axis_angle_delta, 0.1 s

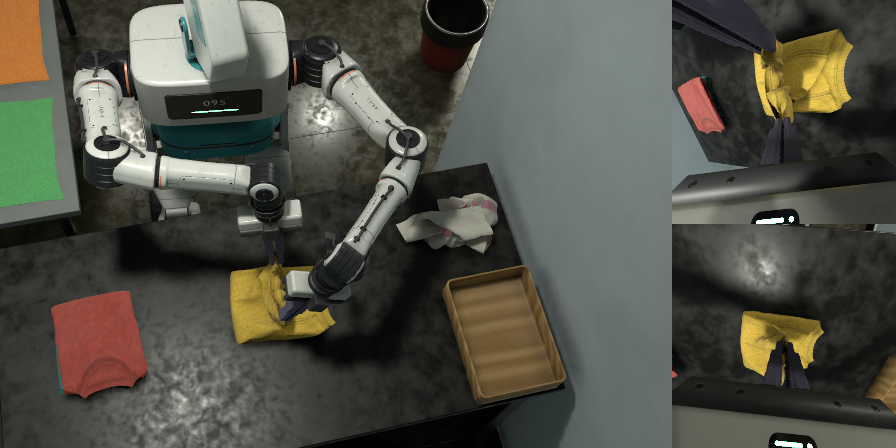R 446 103 131, 21 7 -98, 0 100 8, 6. L 577 113 131, 3 -40 -92, 1 92 -40, 3. Base. Camera 1182 7 1882, -41 12 -90, 13 99 7

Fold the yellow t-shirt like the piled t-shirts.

right position: 0.1 2.2 -1.8; rotation: 0.99 -0.10 0.00 1.6; gripper: 0.6
left position: 0.1 2.4 -1.9; rotation: -0.22 0.98 0.00 0.5; gripper: 0.0
base: 0.0 0.0 0.0
